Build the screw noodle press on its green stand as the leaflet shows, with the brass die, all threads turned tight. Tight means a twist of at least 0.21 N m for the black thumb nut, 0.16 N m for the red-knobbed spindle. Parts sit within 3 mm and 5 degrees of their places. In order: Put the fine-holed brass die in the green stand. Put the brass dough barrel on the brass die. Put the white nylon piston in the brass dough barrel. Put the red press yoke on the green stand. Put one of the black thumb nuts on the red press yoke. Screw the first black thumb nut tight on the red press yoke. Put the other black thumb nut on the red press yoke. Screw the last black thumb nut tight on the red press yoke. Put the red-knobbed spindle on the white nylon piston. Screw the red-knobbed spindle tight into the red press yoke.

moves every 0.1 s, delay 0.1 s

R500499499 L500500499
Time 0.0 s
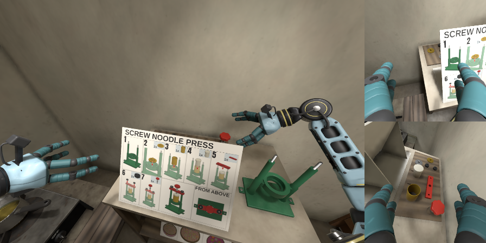C537 R558580344423558529512469594112t519434631i519566631m481566631r481434631e614588264 L421575308533548581592505460112t519566631i519434631m481434631r481566631e392604212 E487536

R500498499 L500498499
R500494499e500495500 L500494499e500495500
R500489499e500489500 L500489499e500489500
R500482499e500482500 L500483499e501483499
R500477498e500477500 L500477498e500477500
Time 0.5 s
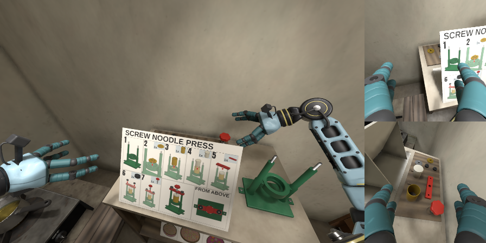C537 R558580344423558529512469594112t519434631i519566631m481566631r481434631e614587264 L421575308533548581592505460112t519566631i519434631m481434631r481566631e392603212 E487536

R500470498e501472501 L500470498e498472502
R499467499e501470502 L499466499e496469503
R499466499e501469502 L499467499e497469503
R500469499e500470501 L500470499e498471501
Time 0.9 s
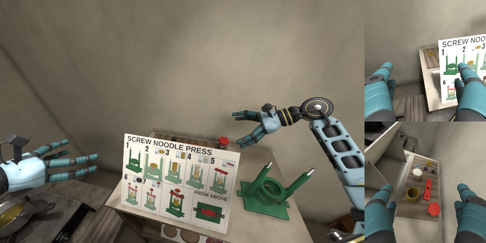C537 R558579344423558529512469594112t519434631i519566631m481566631r481434631e614586265 L421574308533548581592505460112t519566631i519434631m481434631r481566631e391602213 E487536

R500471499e500472500 L500471499e499472501
R500473499e500473500 L500473499e500473500
R500473499e500473500 L500472499e500473500
R500472499e500472500 L500472499e500472500
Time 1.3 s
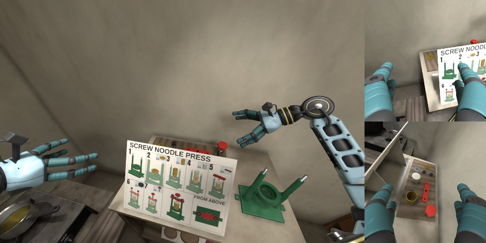C537 R558579344423558529512469594112t519434631i519566631m481566631r481434631e614586265 L421574308533548581592505460112t519566631i519434631m481434631r481566631e391602213 E487536

R500472499e500472500 L500472499e501473499
R500471498e500472500 L500472499e501472499
R500471498e500472500 L500471498e501472500
R500470498e500471500 L500471498e500471500
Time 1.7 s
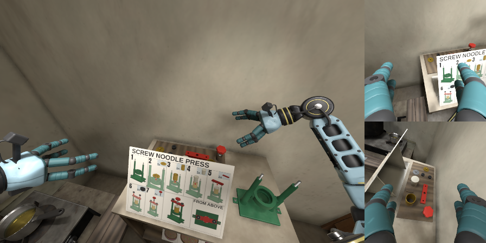C537 R558579344423558529512469594112t519434631i519566631m481566631r481434631e614586265 L421574308533548581592505460112t519566631i519434631m481434631r481566631e391602213 E487536

R500471499e500471500 L500471498e500471500
R500471499e500471500 L499472499e500471500
R499471499e500471500 L499471499e500471500
R499471499e500471500 L499471499e500471500
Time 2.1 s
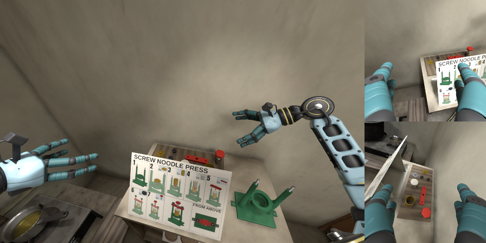C537 R558579344423558529512469594112t519434631i519566631m481566631r481434631e614586265 L421574308533548581592505460112t519566631i519434631m481434631r481566631e391602213 E487536

R499470499e500471500 L500470499e499471501
R500472499e500472500 L500472499e500472500
R500472498e500472500 L500472499e500472500
R500473498e500473499 L500474499e501473499
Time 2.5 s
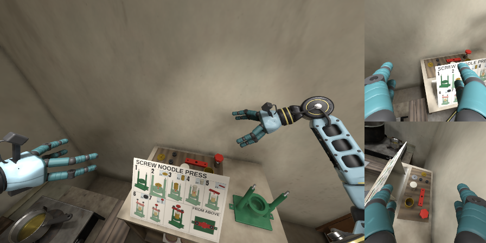C537 R558579344423558529512469594112t519434631i519566631m481566631r481434631e614586265 L421574308533548581592505460112t519566631i519434631m481434631r481566631e391602213 E487536

R500476498e499475499 L500477498e503475497
R500482499e499480499 L500482498e504481496
R500489499e499487499 L500489498e503488497
hold
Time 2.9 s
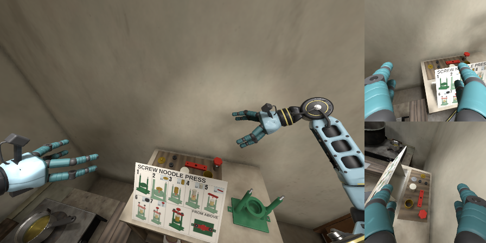C537 R558580344423558529512469594112t519434631i519566631m481566631r481434631e613588264 L421575308533548581592505460112t519566631i519434631m481434631r481566631e392604212 E487536

hold
hold
hold
E492501
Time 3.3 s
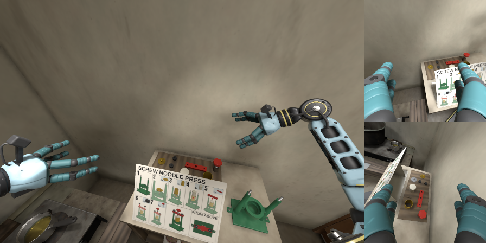C537 R558581344423558529512469594112t519434631i519566631m481566631r481434631e613588264 L421576308533548581592505460112t519566631i519434631m481434631r481566631e392604211 E487536

E470503
E439506
E406508
E377511
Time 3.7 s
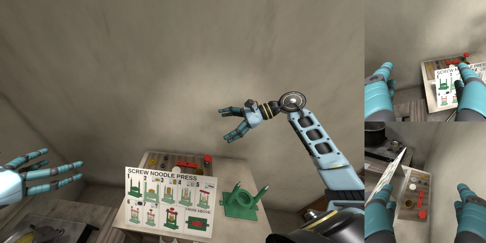C538 R533580354419558513493469595112t519434631i519566631m481566631r481434631e604588287 L406575291516548586598505479112t519566631i519434631m481434631r481566631e397604190 E475537

E357513
E347514
E349514
E362513
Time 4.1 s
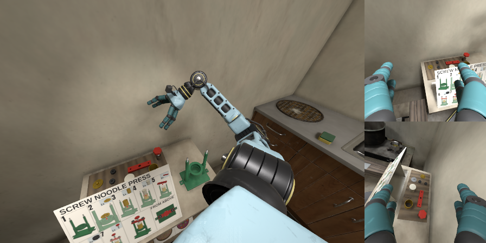C541 R453579350427558463439469573112t519434631i519566631m481566631r481434631e549586337 L386574225462548579591505540112t519566631i519434631m481434631r481566631e438603138 E439541

E386511
E418508
E453504
hold
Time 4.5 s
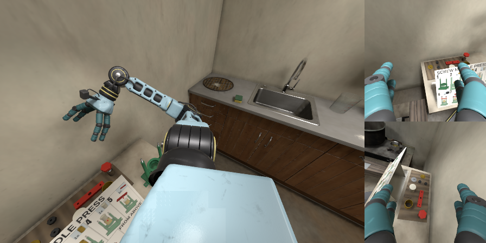C543 R408578322448558437415469542112t519434631i519566631m481566631r481434631e501586348 L397573180434548557567505574112t519566631i519434631m481434631r481566631e479602122 E416543

hold
hold
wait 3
B500500499
B500500495
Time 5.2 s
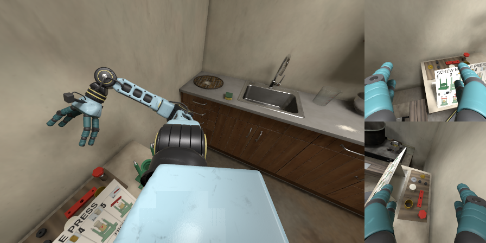C543 R405578320450558436414469540112t519434631i519566631m481566631r481434631e498586348 L398573178432548556565505575112t519566631i519434631m481434631r481566631e482602121 E414543

B499501489
B499502481
B499503474
B498503467
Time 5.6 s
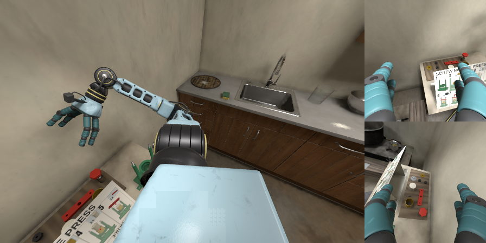C543 R405578320450558436414469540112t519434631i519566631m481566631r481434631e500586348 L398573178432548556565505575112t519566631i519434631m481434631r481566631e481602121 E414543

B498503460
B498504453
B497505447
B497505442
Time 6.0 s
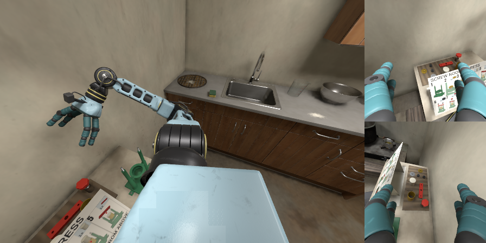C543 R405578320450558435414469540112t519434631i519566631m481566631r481434631e501586348 L398573178432548556566505575112t519566631i519434631m481434631r481566631e480602121 E414543

B497506437
B497506432
B496506427
B496507423
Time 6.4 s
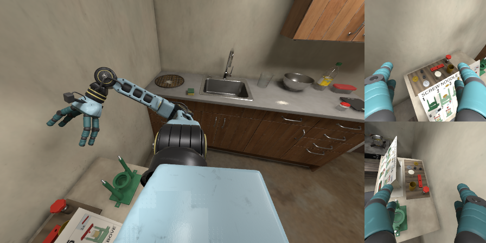C543 R405578320450558435414469540112t519434631i519566631m481566631r481434631e502586348 L398573178432548556566505575112t519566631i519434631m481434631r481566631e479602122 E414543

B496508420
B496508418
B496507416
B496507415
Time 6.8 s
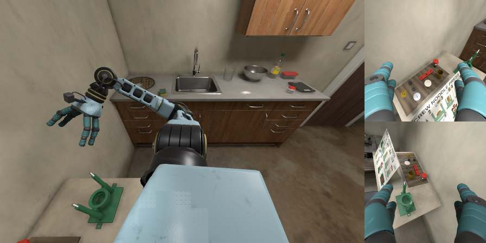C543 R405578320450558435414469540112t519434631i519566631m481566631r481434631e502586348 L398573178432548556566505575112t519566631i519434631m481434631r481566631e479602122 E414543

B496508414
B496508414
B496508415
B496508416
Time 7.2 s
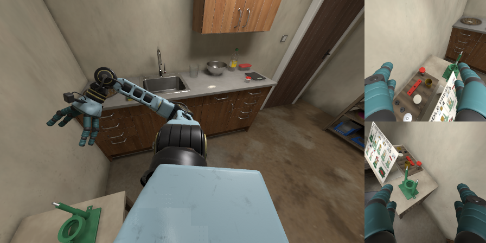C543 R405578320450558435414469540112t519434631i519566631m481566631r481434631e502586348 L398573178432548556566505575112t519566631i519434631m481434631r481566631e479602121 E414543

B496507417
B496507420
B496507424
B496507427
